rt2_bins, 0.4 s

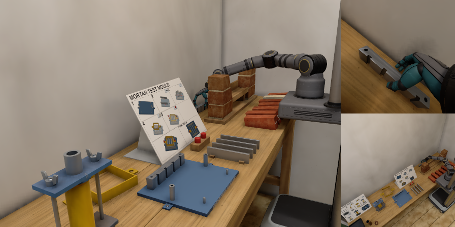R 661 20 36, -11 27 -96, 99 10 -8, 44, tips 13 11 105, 18 68 105, 4 68 105. Base. Camera -66 1610 508, 49 -82 -29, -86 -50 -4

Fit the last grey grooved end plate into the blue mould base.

0 126 130 121 87 123 115 114 128 128 128 128 128 128 128 128 128 128 128 128
